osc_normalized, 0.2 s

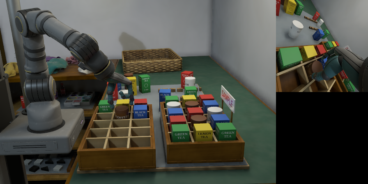R 395 -217 108, 0 -1 -100, 88 47 0, 34, tips 13 7 104, 13 71 106, 5 37 62. Base. Camera 476 -1046 415, -3 95 -31, 100 2 -4

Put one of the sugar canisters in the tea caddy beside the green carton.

[-0.009, 0.181, 0.047, -0.001, -0.002, -0.032, 0.11, 0.000, 0.000, 0.000, 0.000, 0.000, 0.000, 0.000, 0.000, 0.000, 0.000, 0.000, 0.000]
